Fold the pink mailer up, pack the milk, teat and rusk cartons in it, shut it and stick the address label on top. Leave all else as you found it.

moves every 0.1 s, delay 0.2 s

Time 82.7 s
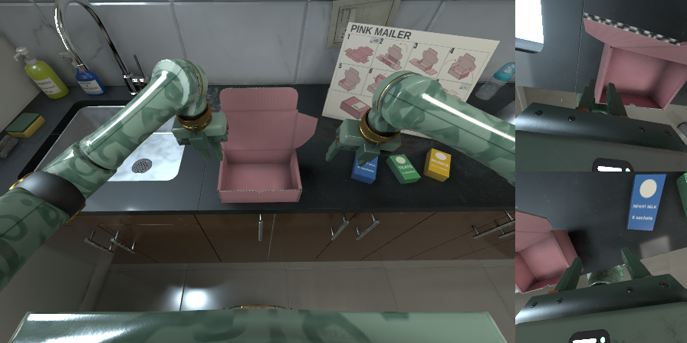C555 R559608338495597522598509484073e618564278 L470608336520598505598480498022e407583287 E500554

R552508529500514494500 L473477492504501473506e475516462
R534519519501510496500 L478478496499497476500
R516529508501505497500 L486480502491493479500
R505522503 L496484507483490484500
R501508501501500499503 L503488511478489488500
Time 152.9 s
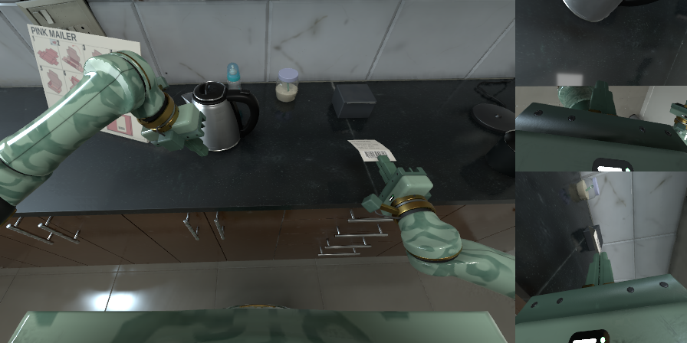C555 R573602331500514599500401514000e630573236 L470598331534592517594466494000e394573284 E500554

B500510500
B500514500
B500518500
B499521500
B499524500
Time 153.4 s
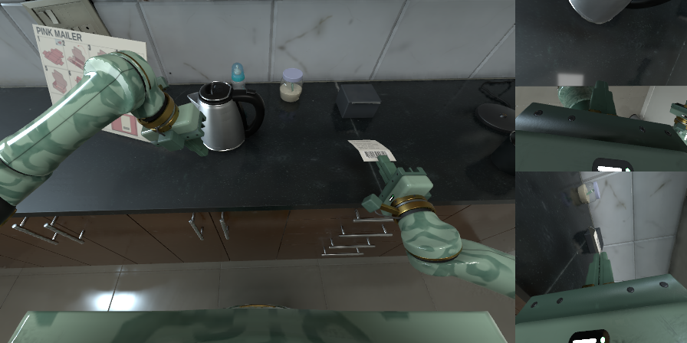C555 R573602331500514599500401514000e630573236 L470598331534592517594466494000e394573284 E500554

B500527500
B500531500
B499534500
B499537499
B499540500
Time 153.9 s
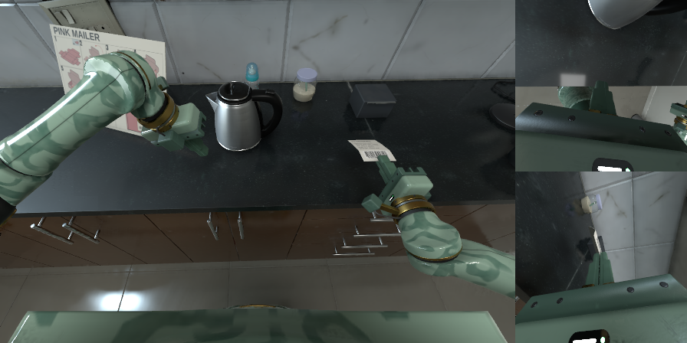C555 R573602331500514599500401514000e630573235 L470598331534592516594466494000e394573284 E500554

B500543500
B500545500
B499548500
B499550500
B499552499
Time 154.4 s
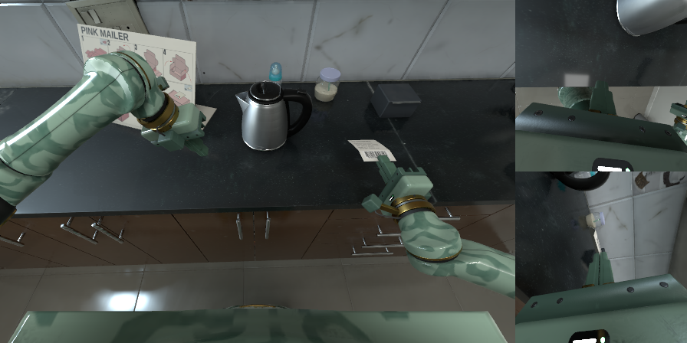C555 R573602331500514599500401514000e630573235 L470598331534592516594466494000e394573284 E500554

B499555499
B499557500
B499558500
B499559500
B499561500
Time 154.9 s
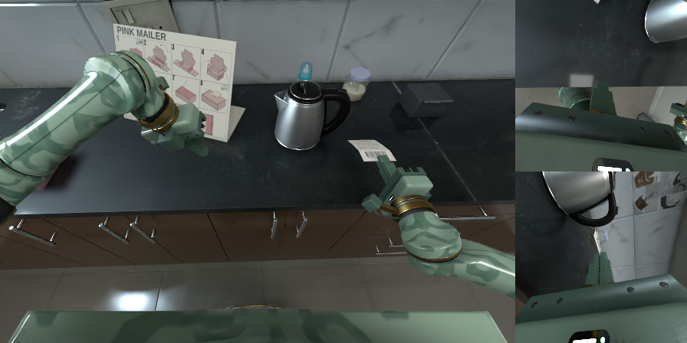C555 R573602331500514599500401514000e631573236 L470598331534592517594466494000e394573284 E500554

B499562500
B499563500
B499564500
B499564499
B499565499
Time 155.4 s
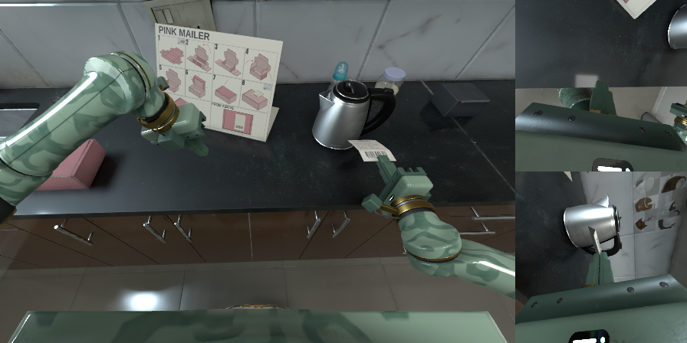C555 R573602331500514599500401514000e630573236 L470598331534592517594466494000e394573284 E500554

B499565500
B499565500
B499564500
B499564500
B499564500
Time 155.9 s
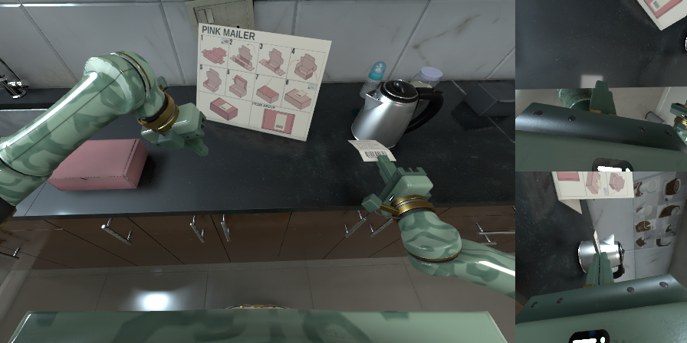C555 R573602331500514599500401514000e634573236 L470598331534592517594466494000e398573284 E500554

B499563500
B499561500
B499560499
B499559499
B499557500
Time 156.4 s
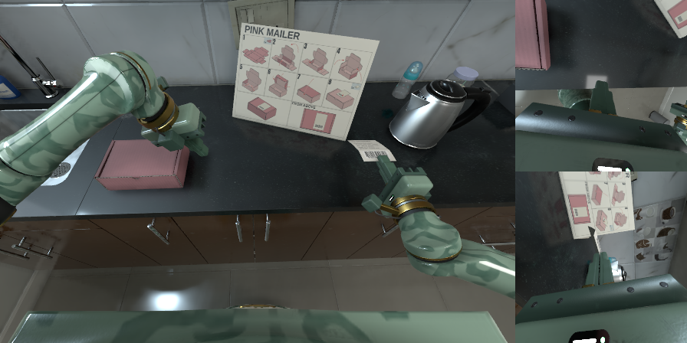C555 R573602331500514599500401514000e630573236 L470598331534592517594466494000e394573284 E500554

B499555500
B499554500
B500551500
B500549500
B499547500
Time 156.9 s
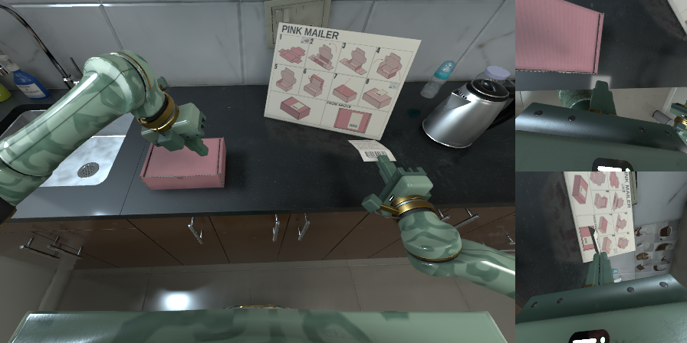C555 R573602331500514599500401514000e631573236 L470598331535592517594466494000e394573284 E500554

B499544500
B499541500
B499538500
B500535500
B500532499
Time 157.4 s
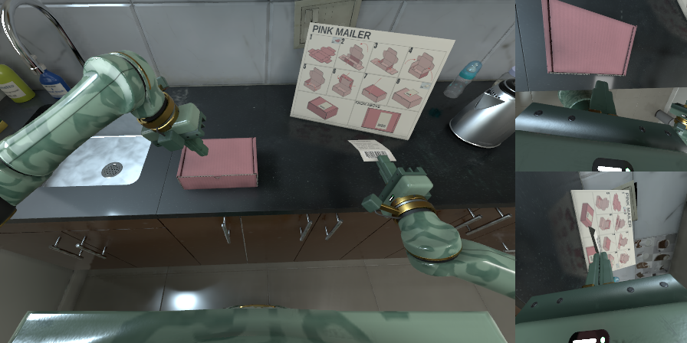C555 R573602331500514599500401514000e633573236 L470598331535592517594466494000e396573284 E500554

B500529499
B499526500
B499523500
B500519500
B500515500
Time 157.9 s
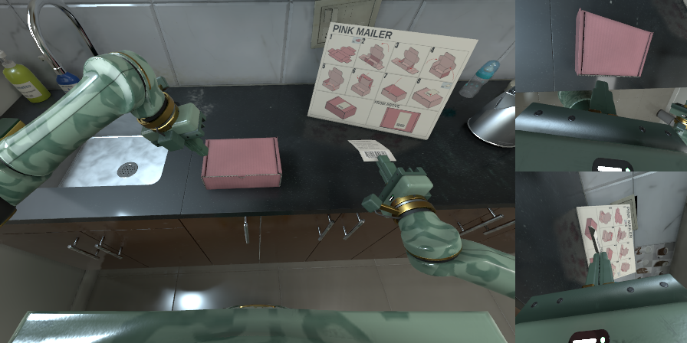C555 R573602331500514599500401514000e631573236 L470598331535592517594466494000e394573284 E500554

B500512500
B500509500
B500505500
hold
hold
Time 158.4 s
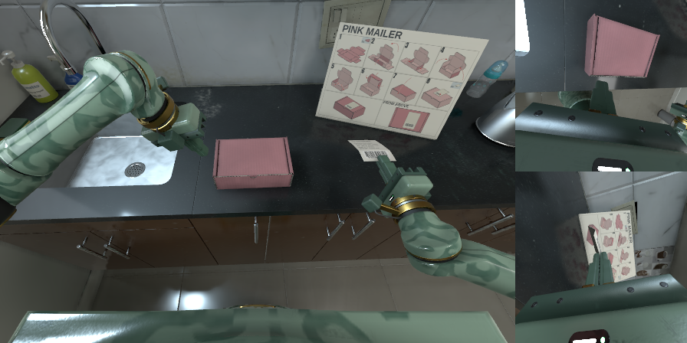C555 R574602331500514599500401514000e631573236 L470598331535592517594466494000e394573284 E500554

R479501502 L499500507
R456502504 L496501515500499500500
R444502505500499500500 L495502518
R441503505e457547519 L496501518500499500500
R440503505e452542521 L497500518500498500500
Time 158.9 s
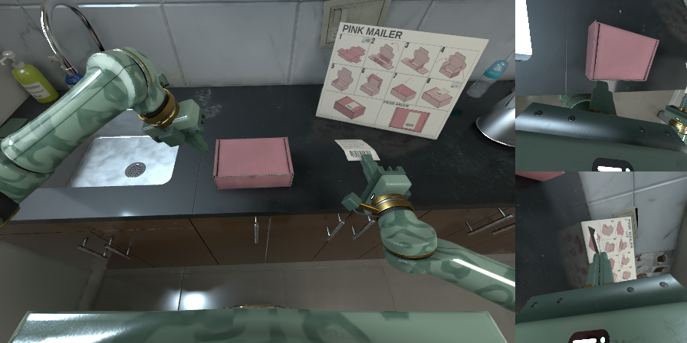C555 R558603332500514599500401514000e620588239 L469599336534592516594466494000e396573285 E500554

R440503506500499500500e448537520 L496501518
R439503506500498501500e446531518 L495502517
R439503506e445526518 L496502517500499500500
R439503506e445520517 L497501517
R441503505500498500500e446514516 L496501517501499500500
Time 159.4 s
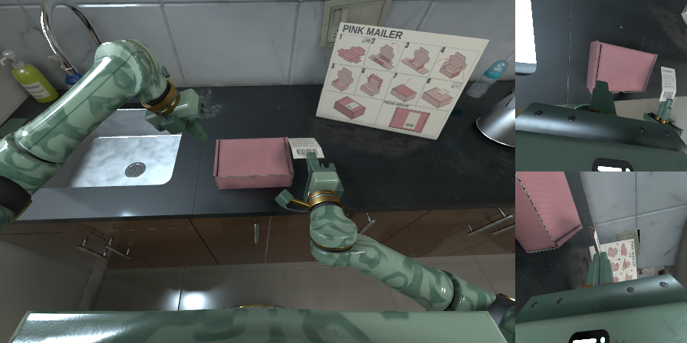C555 R528604335498514599500401514000e598605248 L467600345534593517594466496000e398573288 E500554

R448502504e454508513 L496500517501498500500
R459502503 L497501516
R477502502 L498500510
L500500503
hold
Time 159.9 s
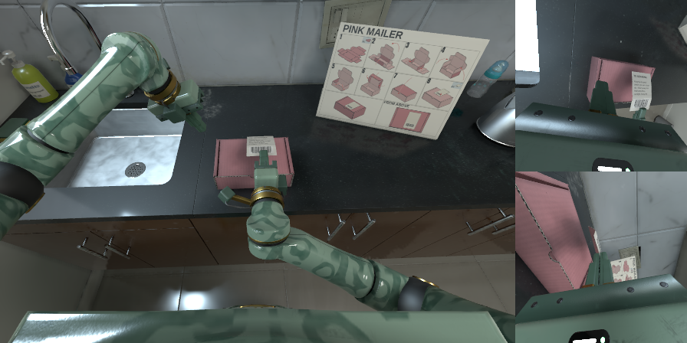C555 R500605338496513599499401513000e571612255 L465601354534593518594466498000e402572291 E500554

hold
hold
hold
L499499500
hold
hold
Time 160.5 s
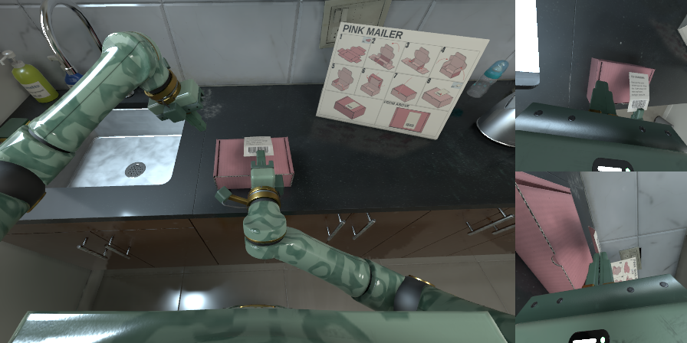C555 R500605338496513599499401513000e569612256 L465601354533593518594466498000e403572291 E500554

hold
R502508501 L521502503498500502500
R504516503500501500500 L543505506496499503500
R505517503 L556507508495499504500
R503515500 L558508508495499505500
R501513498 L558510507496499505500e561494517
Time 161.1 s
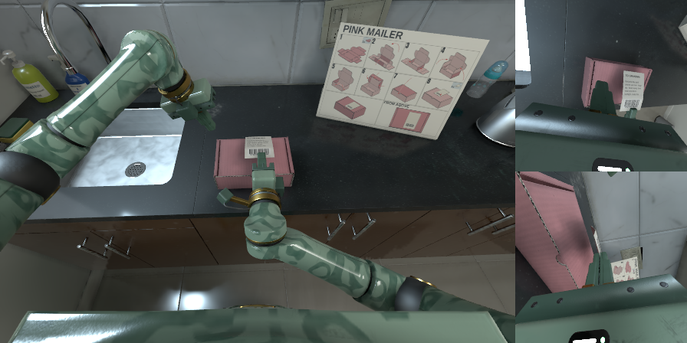C555 R501608339496513599499401513000e570612255 L474602356531594515595468500000e410571296 E500554

R500512498 L554514507497499504500
R500511499 L536525504498500502500
R499509499 L515532502499500501500
L502527500
L500516500
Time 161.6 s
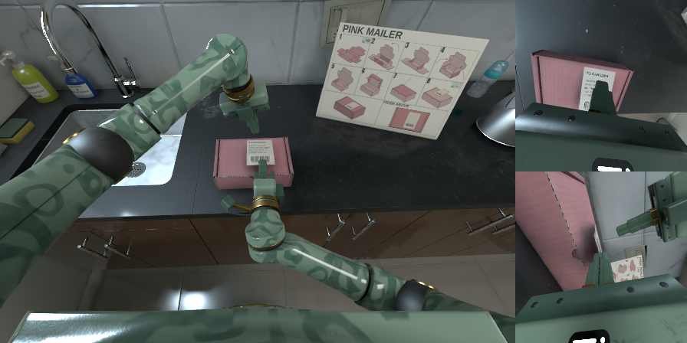C555 R501616339497513599499401513000e570613254 L500610359524597508597476503000e438568303 E500554

L500511500
R501500500 L501511499
L500511499
R500500500500501500512 L499508500
hold
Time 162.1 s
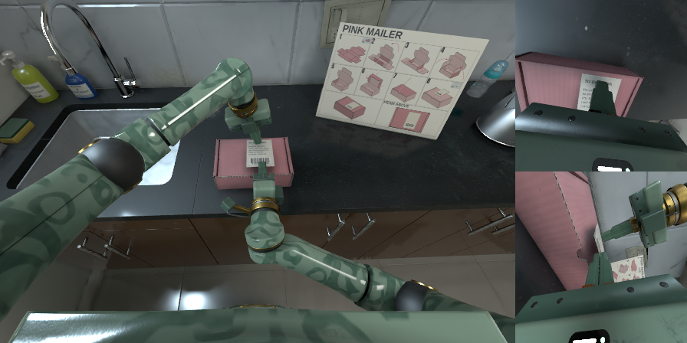C555 R501617339496514599499401514000e570613254 L502620359524597507597476503000e441573301 E500554

L499504500
hold
R500499498
R502498490499499500500
R507496483498497500500
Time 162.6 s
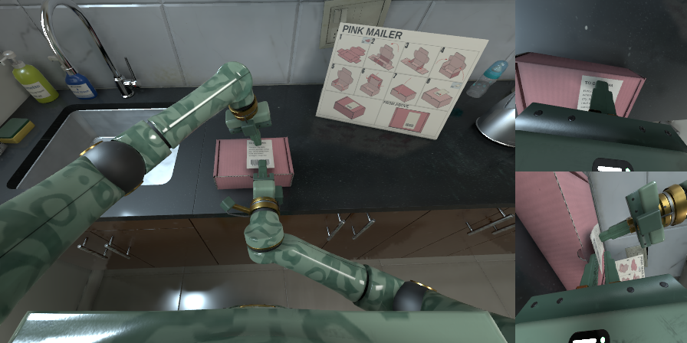C555 R501617339497514599500401514012e570613254 L502621360524597508597475503000e441573301 E500554

R524491488495490500500e546491499
R541485496491483499506e575475509 L500503499
R549480506491481498500e582461514 L500496495500500501500
R550479513493483498511e576451514 L500489489
R549478516494485498500e569442511 L500490480
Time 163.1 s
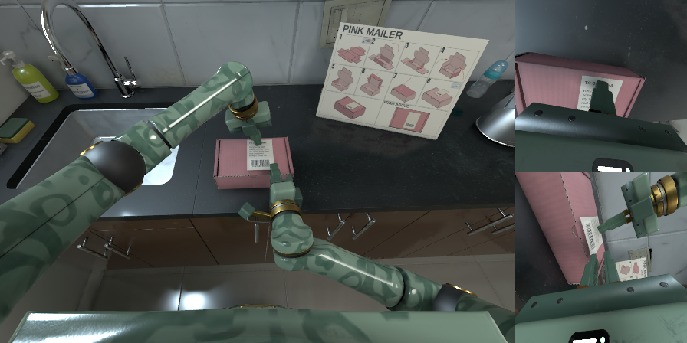C555 R514613334480523595495403523018e597604254 L501621359524597508597476503000e440573301 E500554

R548478516495486498505e560437506 L500496474
R543481515496488498500e547442501 L501503479
R535486512496491499500e533453498 L501509490
R520492507 L500510497
R507496502499498500500 L499508499
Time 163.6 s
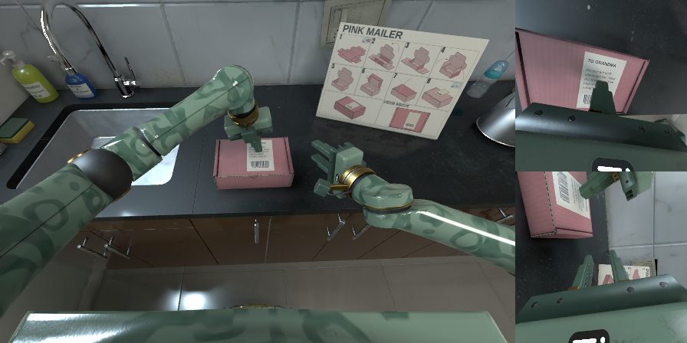C555 R537603341460532586486405529030e622579257 L502618350524597508597476503000e434576299 E500554

L499504499
L499502498
L500495495
L500489489
L501489480
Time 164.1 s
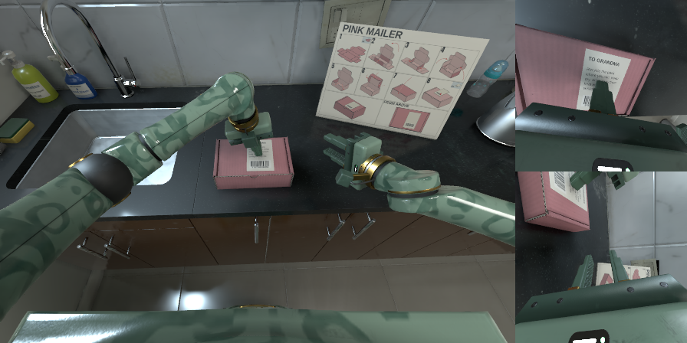C555 R542601343456534583484406531030e627572256 L502621349524597508597476503000e434577298 E500554

L501495474
L501504481
R500500500 L500509491
L500510497
L500508499
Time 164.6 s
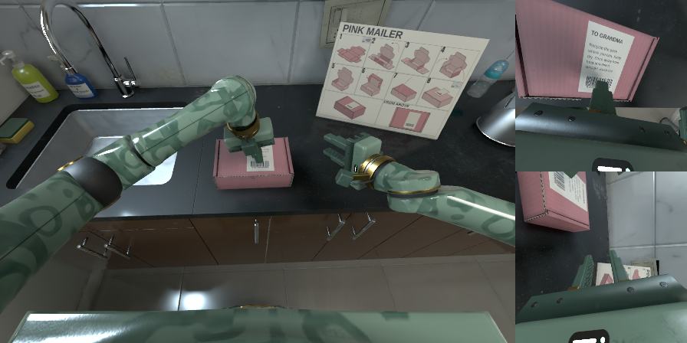C555 R542601343456534583484406530030e627572256 L502619340524597508597476503000e429580297 E500554

hold
L500500500
L500492500
L498481499501500500509
L487474498503500500500
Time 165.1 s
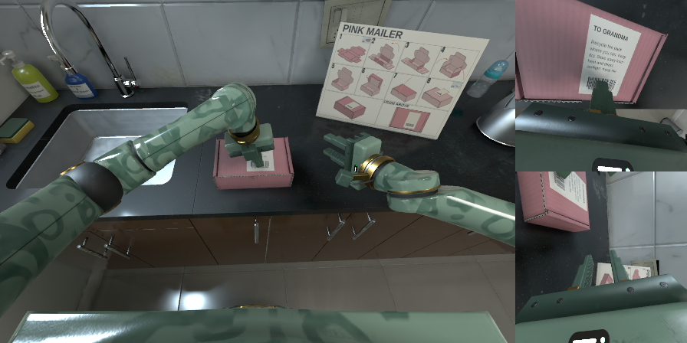C555 R542601343456534583484406530030e627572256 L502621340524597508597476503000e429580296 E500554

L475472496506500500512
L464474494509500500500
L458477493510500501512
L455479492510500501500e457495484
L455479493511500501508e458496480
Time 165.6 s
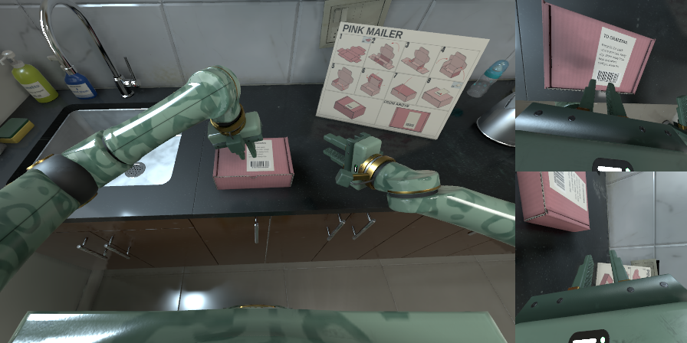C555 R542601343456534583484406530030e627572256 L491608338524595518597476500032e413575295 E500554

L460482494510500501500
L469486495507500501500
L482492497
L494497499501500501500
hold
